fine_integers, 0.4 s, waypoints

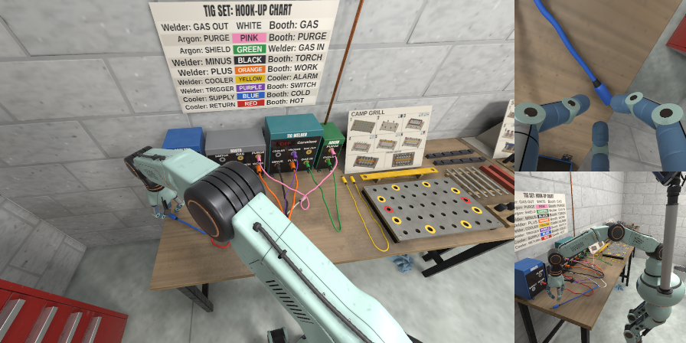R 481 472 76, 4 6 -100, 11 99 6, 26, tips 0 -21 146, 18 11 146, -19 11 147. Base. Head -8 46. Camera 52 199 685, 69 -10 -72, -14 -99 0
48081,47218,7598,1677,31012,887,2594,0,-2079,14621,1780,1051,14638,-1857,1074,14675,0,0,0,-1376,8031

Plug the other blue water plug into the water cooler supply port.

47769,47703,6226,1533,31079,926,2616,0,-2076,14625,1823,1027,14716,-1861,1142,14648,12,1,-1,-1371,8032
